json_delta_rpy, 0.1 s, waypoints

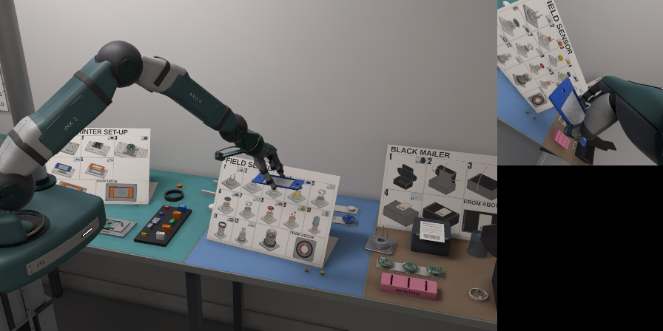R 391 617 1144, 46 4 -89, -6 100 1, 35, tips 14 13 124, 15 81 125, 6 45 63. Base. Camera 938 -614 1835, -42 80 -43, 89 46 -1

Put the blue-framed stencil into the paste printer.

{"arm": {"position": {"x": -1.6, "y": -0.2, "z": 1.1}, "rotation": {"roll": -0.1, "pitch": 0.1, "yaw": -0.3}, "grip": 0.21, "thumb": {"thumb_x": 1.8, "thumb_y": 23.3, "thumb_z": -4.0}, "index": {"index_x": 2.3, "index_y": -24.1, "index_z": -4.1}, "middle": {"middle_x": 0.0, "middle_y": 0.1, "middle_z": 0.0}}, "base": {"forward": -70.8, "left": -0.3, "turn_left": 0.8}}
